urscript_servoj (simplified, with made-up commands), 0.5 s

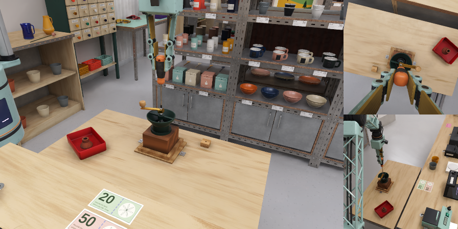R joints -19 34 96 0 50 102, 774 260 1161, 0 0 -100, -99 -12 0, 31. Torso joints 226. Base. Camera 1169 -457 1417, -38 78 -49, 89 45 2
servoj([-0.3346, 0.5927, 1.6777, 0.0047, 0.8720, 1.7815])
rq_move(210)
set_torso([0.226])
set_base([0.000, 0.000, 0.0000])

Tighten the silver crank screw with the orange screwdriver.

servoj([-0.3352, 0.5943, 1.6784, -0.0038, 0.8675, 2.6019])
rq_move(223)
set_base([0.000, 0.000, -0.0004])
